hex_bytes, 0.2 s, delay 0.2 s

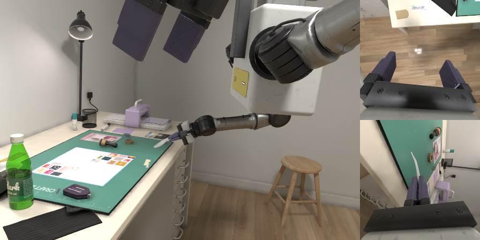R -8 407 1270, -86 45 22, -44 -89 11, 2. L -26 0 354, -38 91 17, 46 3 89, 94. Base. Camera 1235, 2 24 97, 100 -7 0

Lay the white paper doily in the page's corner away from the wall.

7F8805808800800800FFF800800800800800800000800800800
